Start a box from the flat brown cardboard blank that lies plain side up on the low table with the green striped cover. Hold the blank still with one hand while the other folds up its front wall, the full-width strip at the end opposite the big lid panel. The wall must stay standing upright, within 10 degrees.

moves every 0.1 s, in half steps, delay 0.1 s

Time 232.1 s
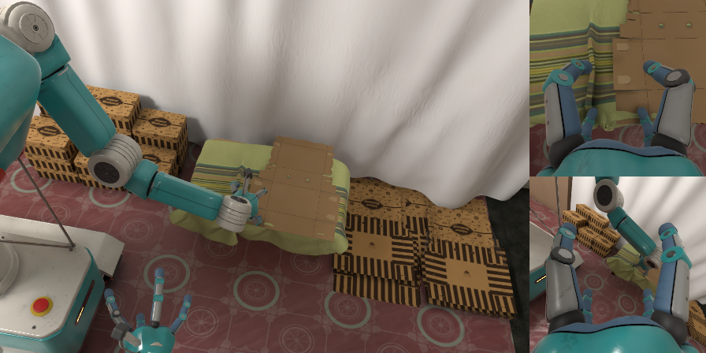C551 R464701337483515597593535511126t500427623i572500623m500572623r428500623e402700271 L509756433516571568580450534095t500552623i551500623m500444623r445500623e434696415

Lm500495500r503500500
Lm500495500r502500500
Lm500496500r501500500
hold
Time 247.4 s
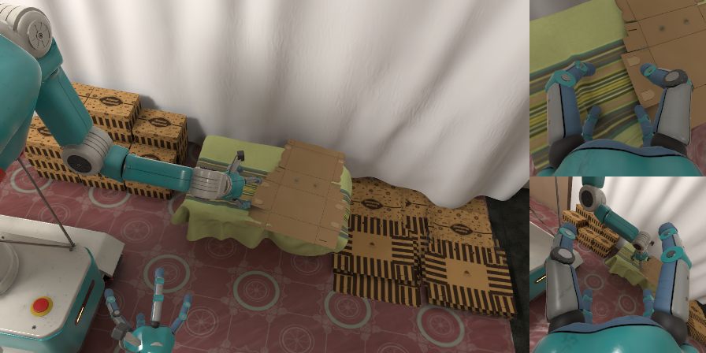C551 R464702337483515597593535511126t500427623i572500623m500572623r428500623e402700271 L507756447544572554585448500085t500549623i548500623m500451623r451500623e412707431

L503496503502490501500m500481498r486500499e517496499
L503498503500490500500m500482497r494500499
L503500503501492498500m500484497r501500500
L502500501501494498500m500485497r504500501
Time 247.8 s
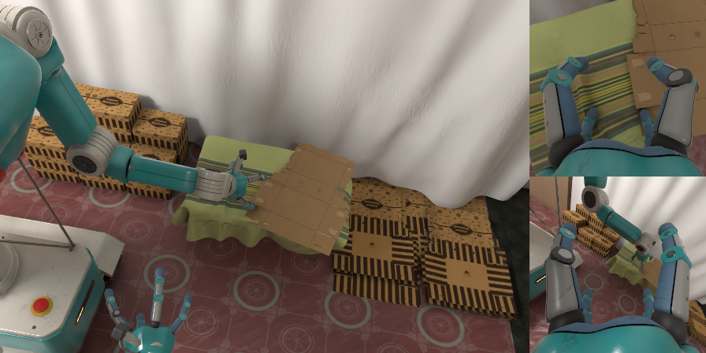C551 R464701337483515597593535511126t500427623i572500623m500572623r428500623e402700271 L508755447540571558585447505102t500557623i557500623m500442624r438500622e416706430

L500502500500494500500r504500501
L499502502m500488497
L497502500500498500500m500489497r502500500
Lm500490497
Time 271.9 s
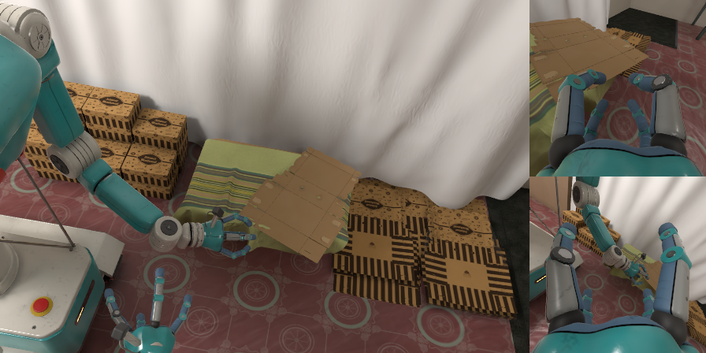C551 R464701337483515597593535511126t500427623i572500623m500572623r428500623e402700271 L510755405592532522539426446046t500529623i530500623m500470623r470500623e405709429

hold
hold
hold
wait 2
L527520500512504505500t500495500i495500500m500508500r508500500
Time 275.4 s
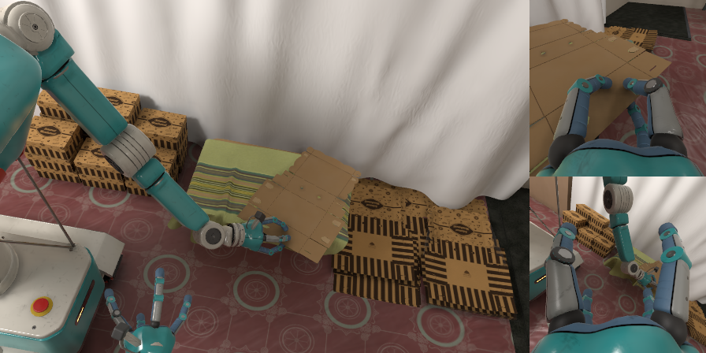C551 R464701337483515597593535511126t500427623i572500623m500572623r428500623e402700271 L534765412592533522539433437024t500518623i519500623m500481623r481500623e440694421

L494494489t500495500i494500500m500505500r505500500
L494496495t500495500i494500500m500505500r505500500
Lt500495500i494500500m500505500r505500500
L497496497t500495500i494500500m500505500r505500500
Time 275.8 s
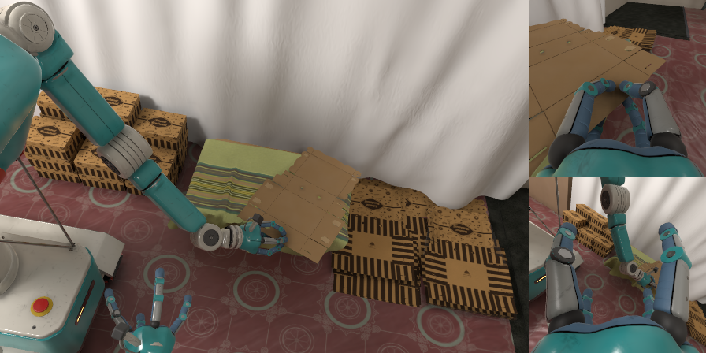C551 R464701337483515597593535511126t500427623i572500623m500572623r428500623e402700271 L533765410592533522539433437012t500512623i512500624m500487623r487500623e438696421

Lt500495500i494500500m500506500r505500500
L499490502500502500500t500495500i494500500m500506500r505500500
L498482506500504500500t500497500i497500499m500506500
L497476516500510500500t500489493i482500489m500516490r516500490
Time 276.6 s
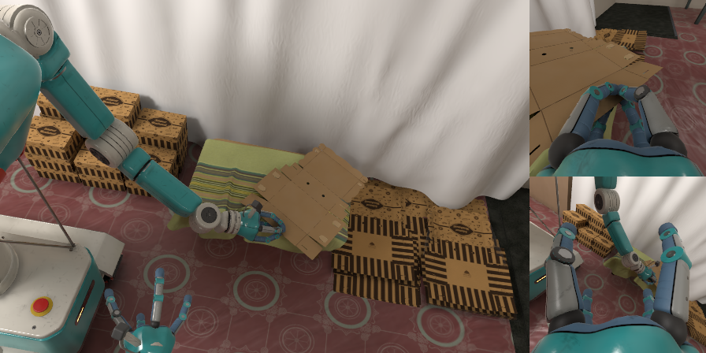C551 R464701337483515597593535511126t500427623i572500623m500572623r428500623e402700271 L533759415594534509530433432000t500505622i506500623m500494622r495500622e427703434

L496494523500518500500t500472477r536500465
L498496514
L499498504
hold
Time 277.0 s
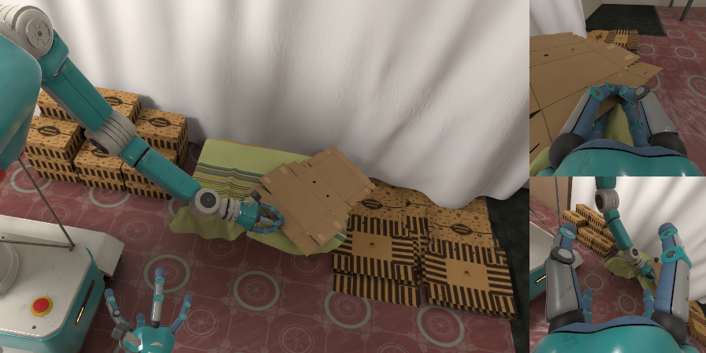C551 R464701337483515597593535511126t500427623i572500623m500572623r428500623e402700271 L532759419594534499523433429000t500505622i505500623m500494622r495500622e424704443

hold
hold
hold
hold
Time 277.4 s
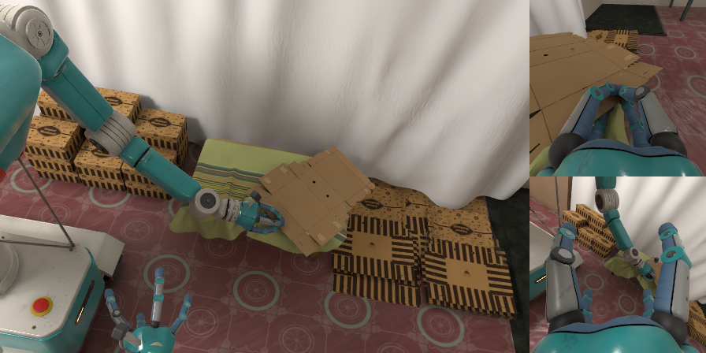C551 R464701337483515597593535511126t500427623i572500623m500572623r428500623e402700271 L532759419594533499523434429000t500505622i505500623m500494622r495500622e424704443

hold
hold
hold
hold
hold
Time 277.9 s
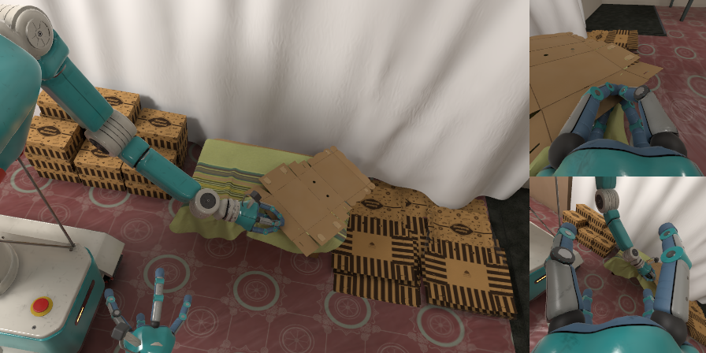C551 R464701337483515597593535511126t500427623i572500623m500572623r428500623e402700271 L532759419594533500523433429000t500505622i505500623m500494622r495500622e424704443

hold
Lr536500464
L500496500t500478482i468500469m500531471r530500472
L500494500t500501496i492500491m500506492r505500493
L498492499t500528501i524500500m500473501r472500501
L496492499t500538501i535500501m500463501r463500502
L489492491t500539501i544500500m500457501r459500502
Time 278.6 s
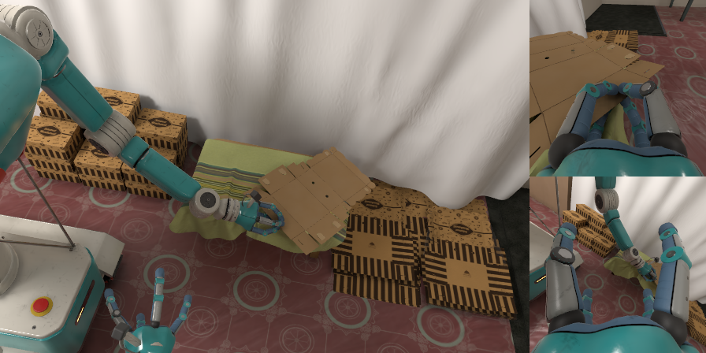C551 R464702337483515597593535511126t500427623i572500623m500572623r428500623e402700271 L532759419594533500523434429019t500518622i512500621m500486622r486500621e424704443

L480494483t500520499i528500500m500473499r476500500
L467498477t500506499i513500499m500478498r489500499
L459500474500502503500i502500500m500481499r498500500
L467494487501510508500m500482499
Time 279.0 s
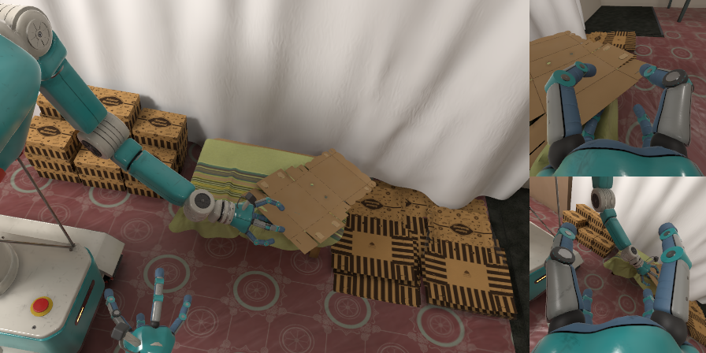C551 R464702337483515597593535511126t500427623i572500623m500572623r428500623e402700271 L528756415594533499523434428073t500546623i546500623m500460622r455500623e420705442

L475486504504520514500m500484499
L481478515507528517500
L485474517510532516500
L486476519511530518500m500505501
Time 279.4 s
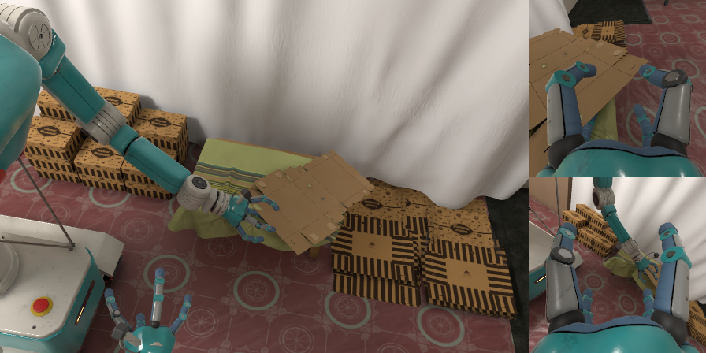C551 R464702337483515597593535511126t500427623i572500623m500572623r428500623e402700271 L523753416589543486517440422088t500545623i545500623m500444621r455500623e416705453

L487478518510530519500t500500501m500510502e561430604
L488484516507528517500m500511501e586404596
L491488516505524515500m500507501e603386577
L493490526507522517500m500504500e601380552
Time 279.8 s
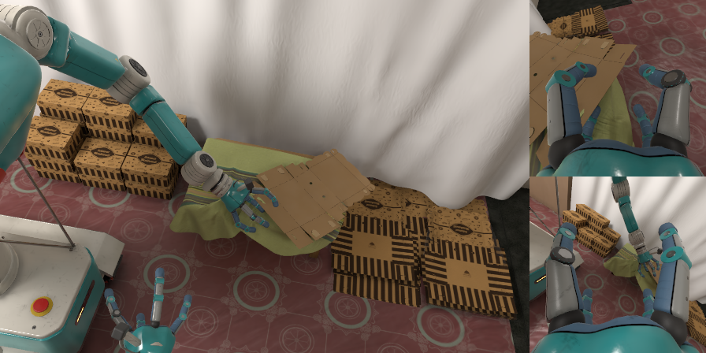C551 R464701337483515597593535511126t500427623i572500623m500572623r428500623e402700271 L521750419579555471506447415080t500545623i545500623m500453623r455500623e429690476

L494490534510524516500e590380531
L494490537511528518500e575390515
L492494536511530521500e557410505
L494494534511530521500e544426499
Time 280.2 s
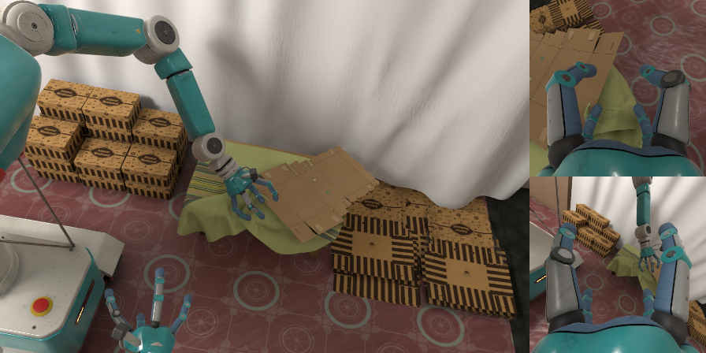C551 R464701337483515597593535511126t500427623i572500623m500572623r428500623e402700271 L520748425565566462496453412077t500545624i545500623m500455623r455500623e448665484

L492498533511530521500
L493498529510530519500
L493500526510526516500
L494500519508520512500
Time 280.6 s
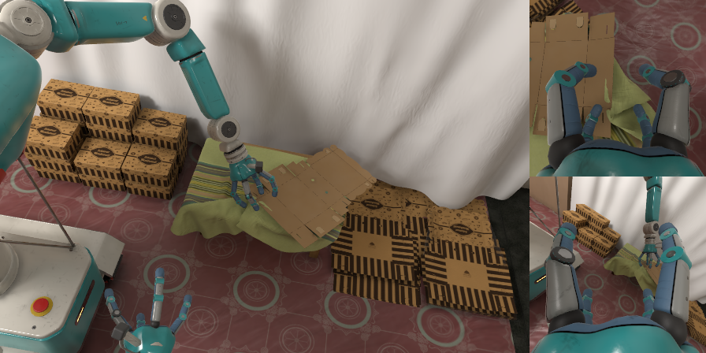C551 R464701337483515597593535511126t500427623i572500623m500572623r428500623e402700271 L518748432546577455482458411077t500545624i545500623m500455623r455500623e456652483

L496498510
hold
hold
L500498500
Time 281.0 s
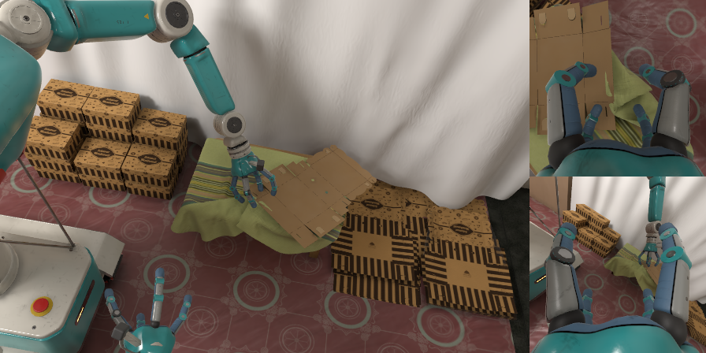C551 R464701337483515597593535511126t500427623i572500623m500572623r428500623e402700271 L517748434539580454478460411077t500545624i545500623m500455623r455500623e458649482

hold
hold
hold
hold
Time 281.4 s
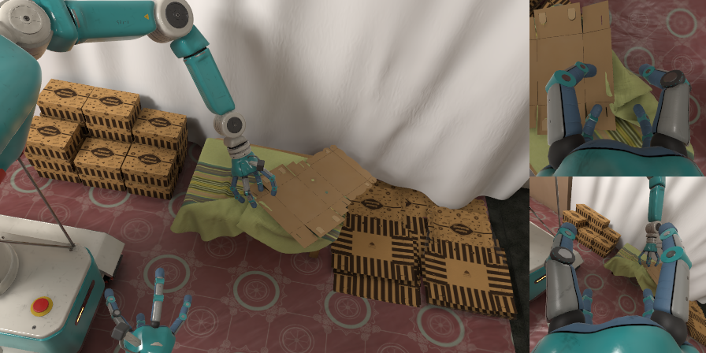C551 R464701337483515597593535511126t500427623i572500623m500572623r428500623e402700271 L517748434540580454478460411077t500545624i545500623m500455623r455500623e458649482

hold
hold
hold
hold
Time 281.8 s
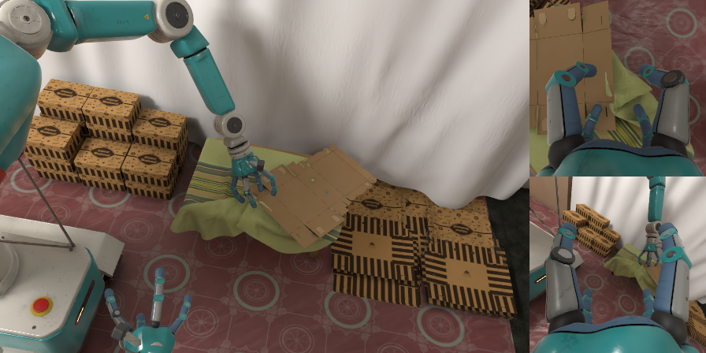C551 R464701337483515597593535511126t500427623i572500623m500572623r428500623e402700271 L517748434540580454478460411077t500545624i545500623m500455623r455500623e458649482

hold
hold
L487494512497492500500
L473490527492482501500
L466488542487476499500
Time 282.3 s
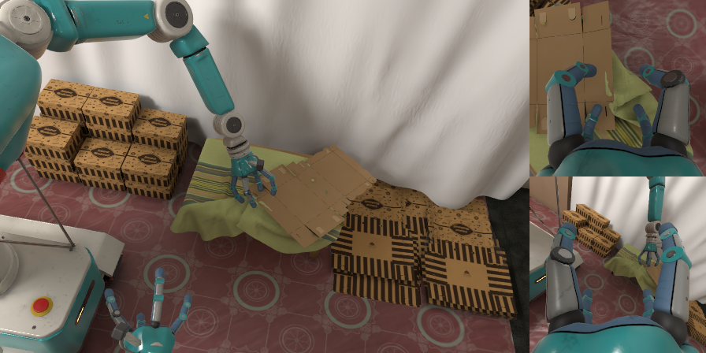C551 R464702337483515597593535511126t500427623i572500623m500572623r428500623e402700271 L516748434540579455480459411077t500545624i545500623m500455623r455500623e457649483

L460490545486472498500
L458492548486470498500e431514554
L459492549486470498500e432514547
L458494548484470497500e428518543
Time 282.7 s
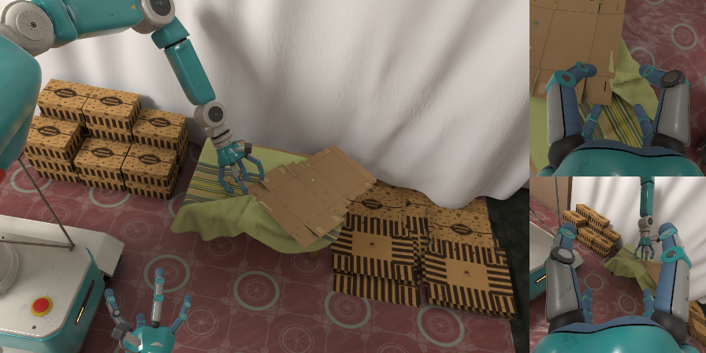C551 R464701337483515597593535511126t500427623i572500623m500572623r428500623e402700271 L508747444550575456498451413077t500545624i545500623m500455623r455500623e444651495

L458500548486470498500e424522538
L459504547486470498500e424528532
L459508547486470498500e421532526
L460512542486472498500e422534519
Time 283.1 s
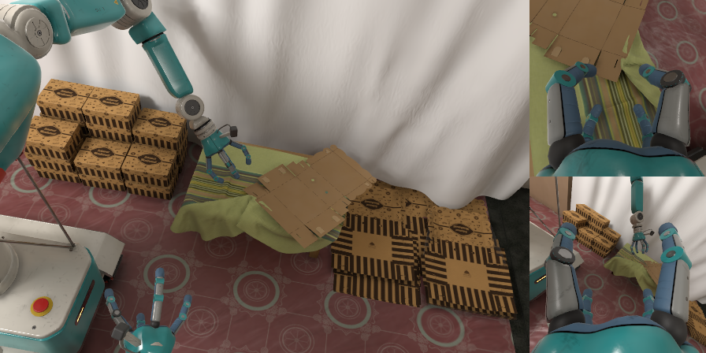C551 R464702337483515597593535511126t500427623i572500623m500572623r428500623e402700271 L499747455560569461516441421077t500545624i545500623m500455623r455500623e428655503

L464512541489474498500
L470516535489476498500
L476516527491480498500
L485522517
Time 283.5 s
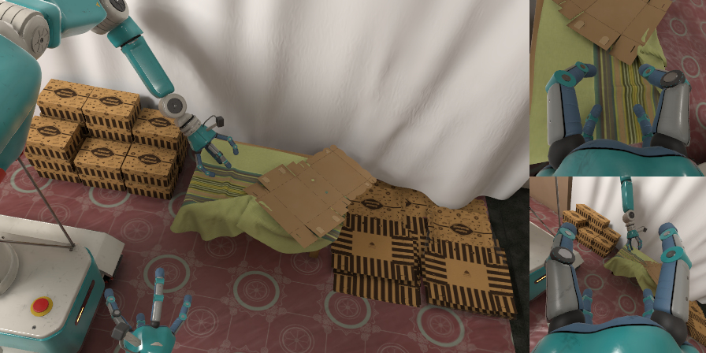C551 R464701337483515597593535511126t500427623i572500623m500572623r428500623e402700271 L492750464568565467530434431077t500545624i545500623m500455623r455500623e413662506

L496526507
L498518509
L497506519
L495500533m500497501
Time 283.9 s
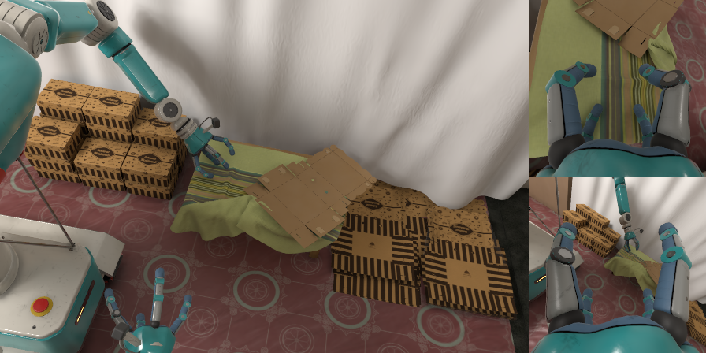C551 R464701337483515597593535511126t500427623i572500623m500572623r428500623e402700271 L490755467570564469533433434075t500545624i545500623m500458622r455500623e407668505

L493498547
L492498552m500494501
L492500546
L495500527m500493500
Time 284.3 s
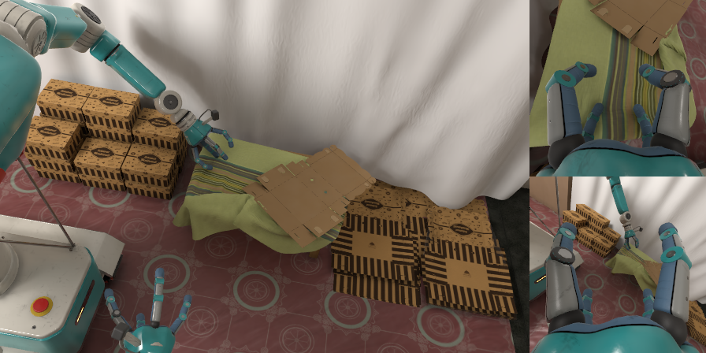C551 R464701337483515597593535511126t500427623i572500623m500572623r428500623e402700271 L489755476570565469533433434074t500546624i545500623m500459623r455500623e397674503

Lm500492500
Lm500491500
Lm500490500
hold
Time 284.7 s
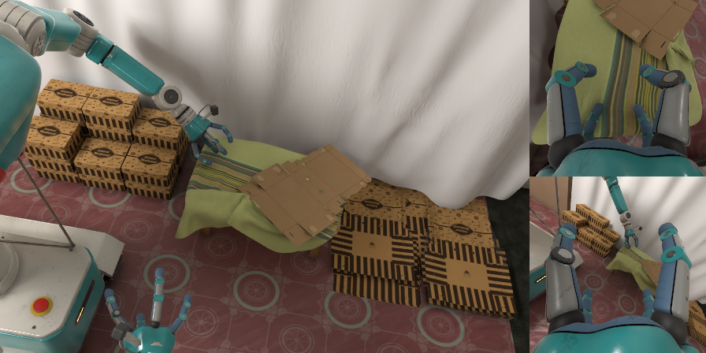C551 R464701337483515597593535511126t500427623i572500623m500572623r428500623e402700271 L488755480570565469533433434073t500546624i545500623m500459623r455500623e394675502

Lm500489500
Lm500488500
L498500499
Lm500487500
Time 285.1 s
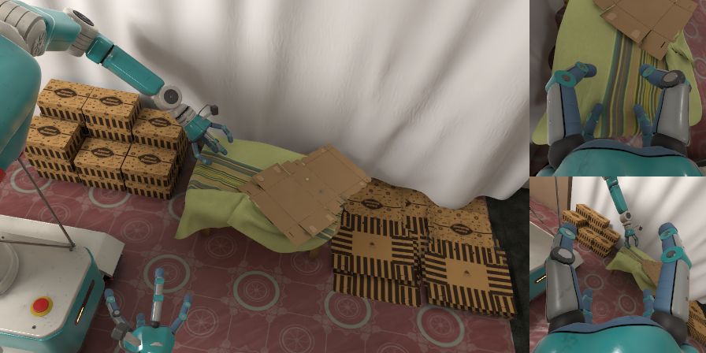C551 R464701337483515597593535511126t500427623i572500623m500572623r428500623e402700271 L488755480570564469533433434074t500546624i545500623m500458623r455500623e394675502

L498500499
Lm500487500
Lm500487500
Lm500486500
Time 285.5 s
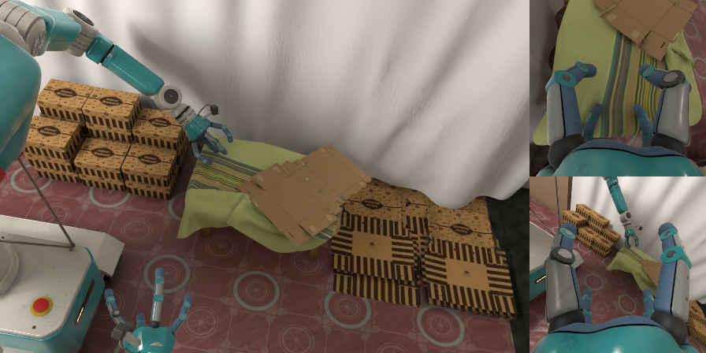C551 R464701337483515597593535511126t500427623i572500623m500572623r428500623e402700271 L488755480570564469533433434075t500546624i545500623m500457623r455500623e394675502

hold
hold
Lm500486500
hold
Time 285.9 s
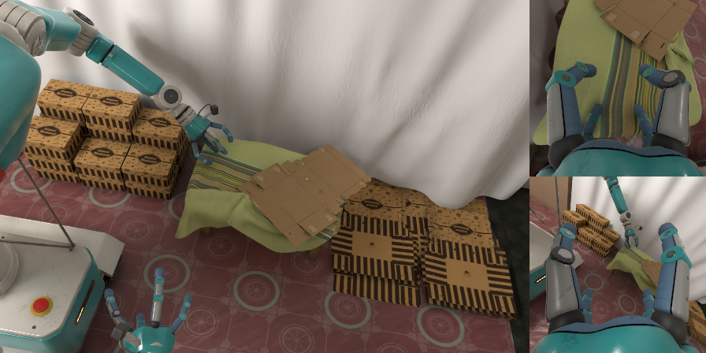C551 R464701337483515597593535511126t500427623i572500623m500572623r428500623e402700271 L488755480570564469533433434076t500546624i545500623m500456623r455500623e394675502

Lm500485500
hold
hold
Lm500485500
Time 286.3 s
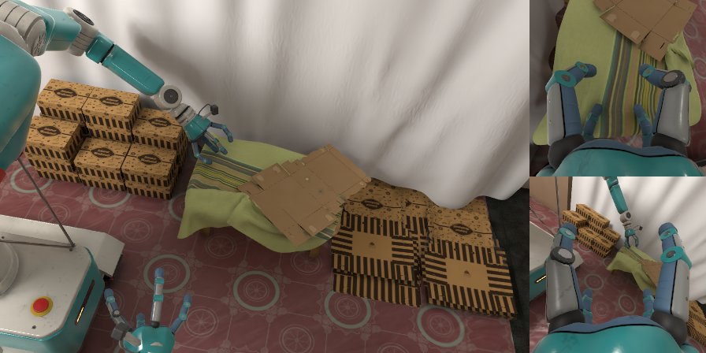C551 R464701337483515597593535511126t500427623i572500623m500572623r428500623e402700271 L488755480570564470533433434076t500546624i545500623m500456623r455500623e394675502

hold
hold
hold
Lm500484499
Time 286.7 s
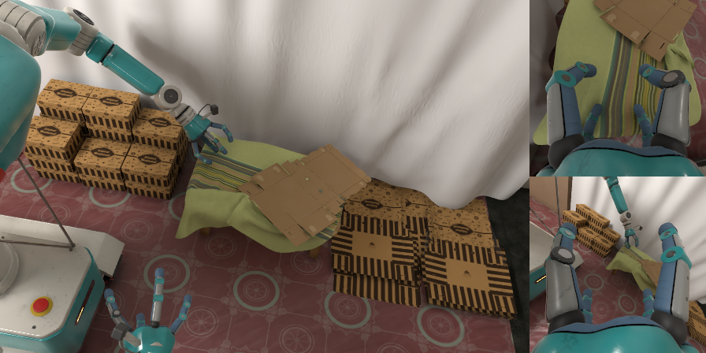C551 R464701337483515597593535511126t500427623i572500623m500572623r428500623e402700271 L488755480570564470533433434076t500546624i545500623m500456623r455500623e395675502

hold
L498496499
L498486499
L502484491501504498500
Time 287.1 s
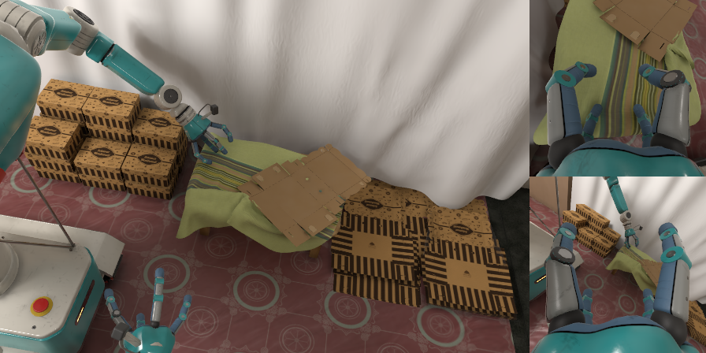C551 R464702337483515597593535511126t500427623i572500623m500572623r428500623e402700271 L488754480570565470533433434079t500546624i545500623m500454624r455500623e395674502

L513488479503514497500m500491499
L525484463505524497500m500497499
L532474451508530494500m500502500
L537466442511536494500m500509500
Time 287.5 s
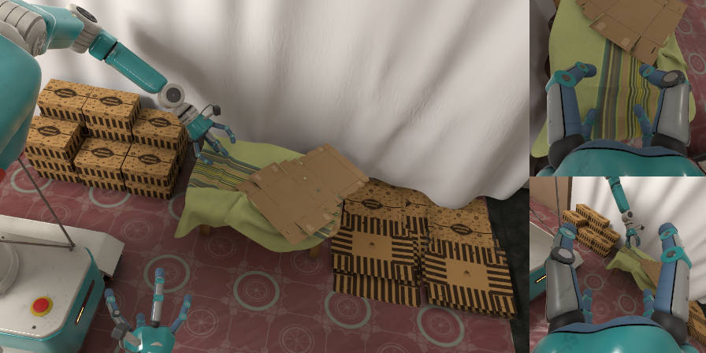C551 R464701337483515597593535511126t500427623i572500623m500572623r428500623e402700271 L491752475568565465526434429091t500545624i545500623m500442623r455500623e398673503

L540472439511538494500m500512500
L541478438511536494500
L541486435511536494500m500506500
L543492436512536495500
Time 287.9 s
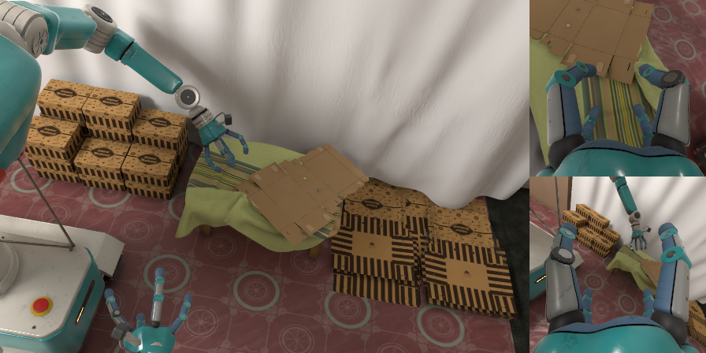C551 R464701337483515597593535511126t500427623i572500623m500572623r428500623e402700271 L499747462559565452502440420080t500545624i545500623m500452623r455500623e408672502

L543498436511536494500
L543500436511536494500
L540502439511534494500
L536502447510530495500
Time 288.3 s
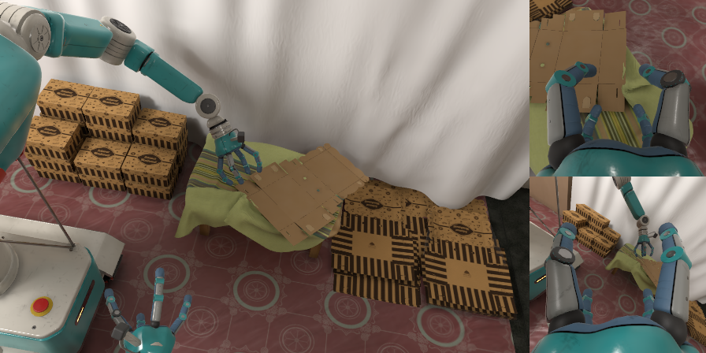C551 R464701337483515597593535511126t500427623i572500623m500572623r428500623e402700271 L509746448548567443477447418078t500546624i545500623m500454623r455500623e421676495

L530502454508526497500
L519500469505518497500
L509498487
hold
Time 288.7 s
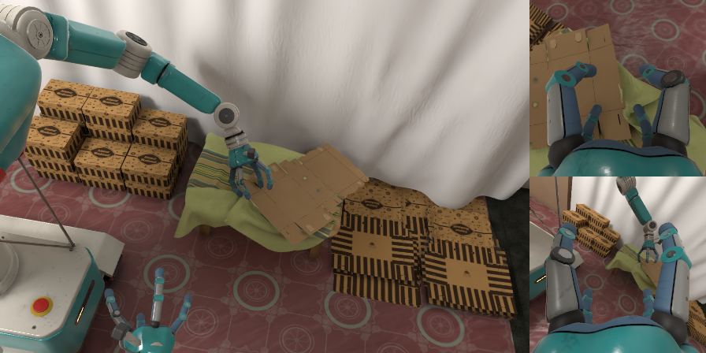C551 R464701337483515597593535511126t500427623i572500623m500572623r428500623e402700271 L515747438539569439460453421078t500546624i545500623m500454623r455500623e431679487

hold
hold
L485508505506508490500
L475520507513514479500
